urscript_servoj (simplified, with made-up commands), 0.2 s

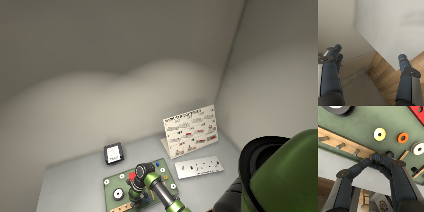R joints -8 -1 89 39 -96 79, 425 -105 846, 0 0 -100, 34 -94 0, 1, tips 0 -9 145, 12 10 146, -12 8 146. L joints 10 -25 138 0 -105 0, 401 277 1036, 73 12 -67, -66 -12 -74, 126, tips 0 75 145, 12 -74 147, -12 -74 147. Torso joints 755. Base. Camera 106 -43 1771, 67 -39 -63, -51 -86 0
right: servoj([-0.1357, -0.0183, 1.5492, 0.6818, -1.6760, 1.3812])
right: rq_move(254)
right: set_thumb([0.000, -0.009, 0.145])
right: set_index([0.012, 0.010, 0.146])
right: set_middle([-0.012, 0.008, 0.146])
left: servoj([0.1771, -0.4322, 2.4044, 0.0032, -1.8354, -0.0048])
left: rq_move(0)
left: set_thumb([0.000, 0.075, 0.145])
left: set_index([0.012, -0.074, 0.147])
left: set_middle([-0.012, -0.074, 0.147])
set_torso([0.755])
set_base([0.000, 0.000, 0.0000])

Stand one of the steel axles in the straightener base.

right: rq_move(255)
right: set_thumb([0.000, -0.004, 0.142])
right: set_index([0.012, 0.005, 0.145])
right: set_middle([-0.012, 0.006, 0.145])
set_base([0.000, 0.000, -0.0003])
